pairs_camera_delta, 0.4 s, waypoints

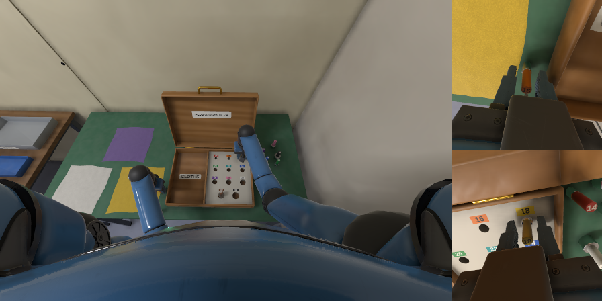R 93 34 926, 0 50 86, 100 0 0, 32. L -336 205 836, 0 50 87, 100 1 -1, 32. Base. Head 0 60. Camera 874, 0 -50 -87

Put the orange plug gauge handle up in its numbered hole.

R: position x=+0 y=+0 z=+0 rotation rx=+0.4 ry=-0.2 rz=-0.2 | L: position x=+0 y=-1 z=-1 rotation rx=+0.1 ry=-0.1 rz=+0.1 grip=-32 | base forward=+0 left=+0 turn_left=+0.0 | head pan=+0.5 tilt=-0.6
